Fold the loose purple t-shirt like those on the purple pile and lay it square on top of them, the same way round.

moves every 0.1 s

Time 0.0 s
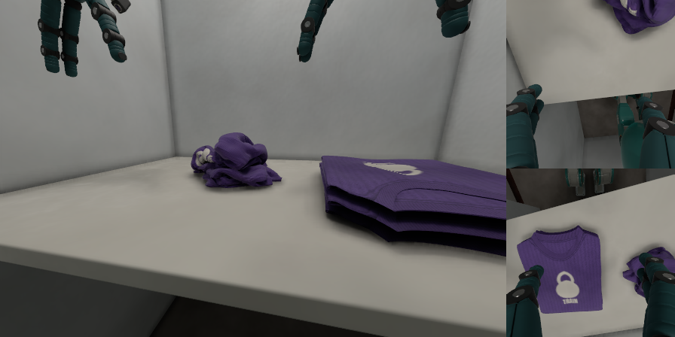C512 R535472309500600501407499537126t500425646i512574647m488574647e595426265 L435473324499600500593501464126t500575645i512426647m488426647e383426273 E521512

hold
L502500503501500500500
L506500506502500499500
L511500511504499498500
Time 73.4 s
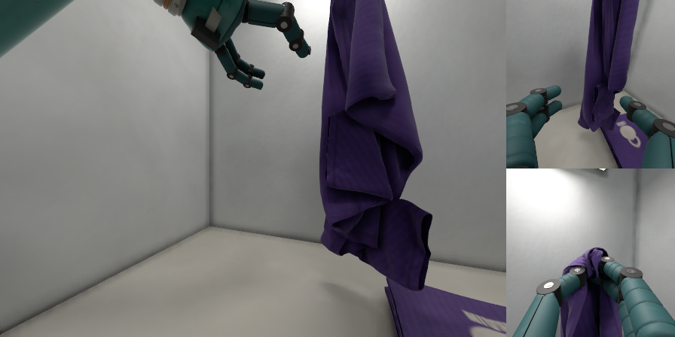C500 R553382339578482560561500421000t500496646i512504647m488503647e557434267 L510458318578520559561500420080t500549645i512452646m488452646e397480289 E510500

L507513496504501495500t500495500i500504500m500505500
L510516494505501494500t500497500i500502500m500502500
L512518493506501492500t500493499i500506500m500506500
L513520493507501490500t500499500i500502500m500501500
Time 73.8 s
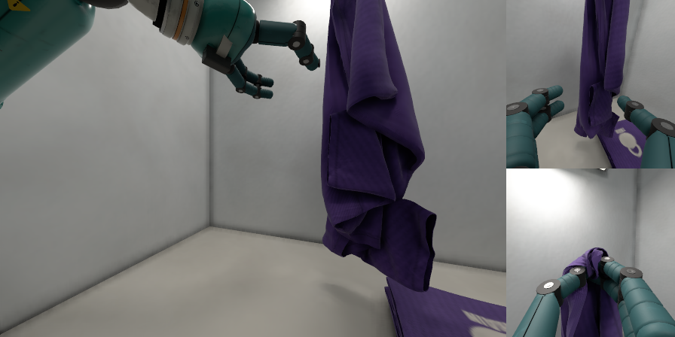C500 R553382339578482560561500421000t500496646i512504647m488503647e557435267 L514464316580508559559500419073t500545645i512455646m488456646e400492290 E510500

L514521492508501490500t500498500i500504500m500504500
L514520492507502491500t500501500i500500501m500500501e524566489
L513517492506502492500i500500501e543588477
L511515495505501492500i500499500m500499500e556595462
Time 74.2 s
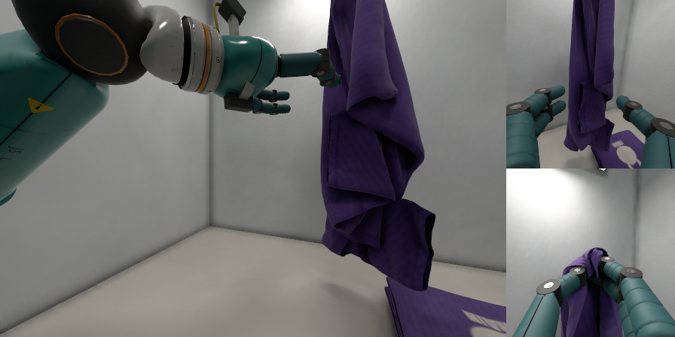C500 R553382339578482560561500421000t500496646i512504647m488503647e557435267 L520471312582491556556500417070t500544645i512457647m488457647e411521284 E510500

L510514496506500492500t500498500i500501499m500501499e559583450
L511514495507501492500t500494500i500504499m500505499e554565445
L513514494507501491500t500498500i500501500m500501500e542547447
L514513493507501490500i500501500e529532455
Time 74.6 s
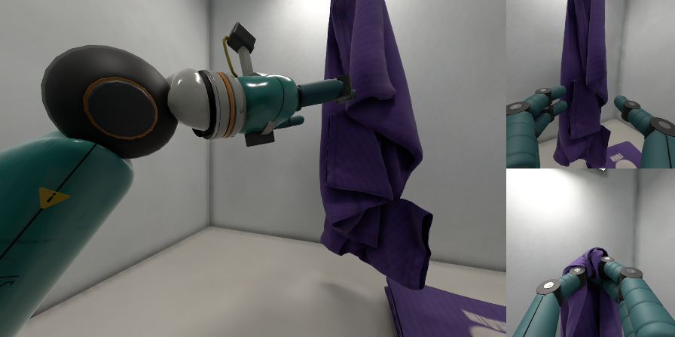C500 R553382339578482560561500421000t500496646i512504647m488503647e557434267 L524475310580475554555500417064t500541645i512459646m488460646e433549262 E510500

L514510494507501490500t500499500i500502500m500501500e519521465
L515510495507502490500t500499500i500502500m500501500e515515472
L516508496507502489500i500501500e513510478
L516508499507501489500t500491499i500507500m500507500e512506485
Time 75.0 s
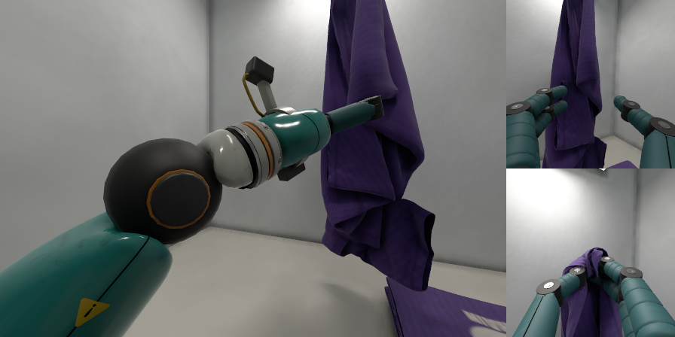C500 R553382339578482560561500421000t500496646i512504647m488503647e557434267 L531479308576457548554500416064t500541645i512460646m488460646e441557249 E510500

L518507501507501490500t500497500i500504500m500504500e511502492
L519507503507501490500t500491499i500507499m500507499e510499500
L519506504507501489500t500500501i500501500m500501500
L520506506507502489500
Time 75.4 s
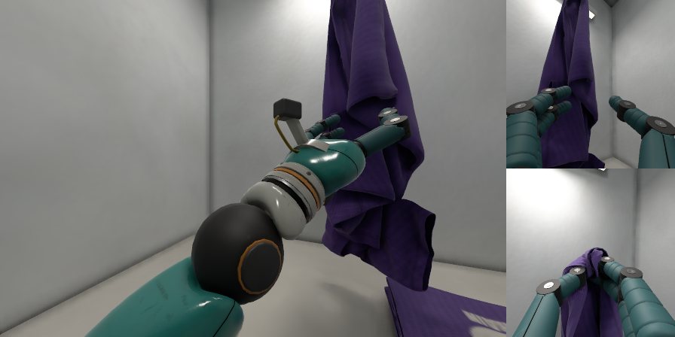C500 R553382339578482560561500421000t500496646i512504647m488503647e557435267 L538482309568440542552500415050t500533645i512466646m488466646e446557249 E510500

L519503507507502490500t500501501i500500501m500500501e507489522
L517502507506501491500e506487524
L514502507505500492500e507487521
L511500504504500494500i500501500m500501500e506489516
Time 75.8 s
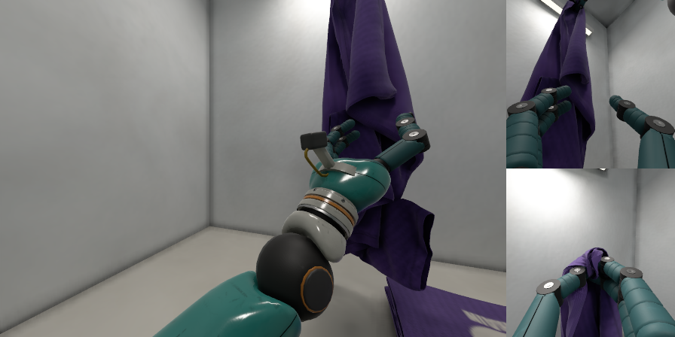C500 R553382339578482560561500421000t500496646i512504647m488503647e557434267 L546482312560428535551500414052t500535646i512466647m488466647e449551258 E510500

L507500502502500497500i500501500m500501500e504492511
L503500501e502496505
Le501499501
hold
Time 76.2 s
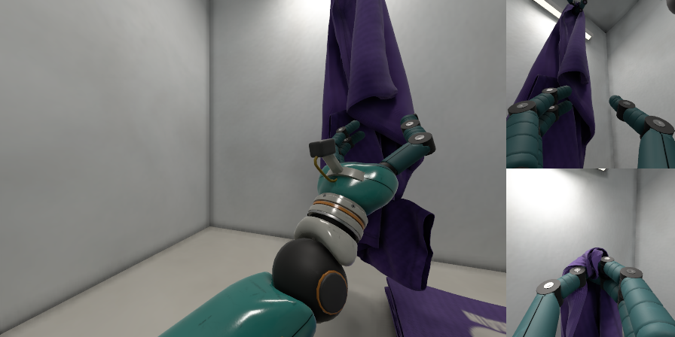C500 R553382339578482560561500421000t500496646i512504647m488503647e557435267 L548483313558426534551500414051t500535646i512466647m488466647e450549261 E510500

L500500500
hold
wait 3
L501499501
L503497503
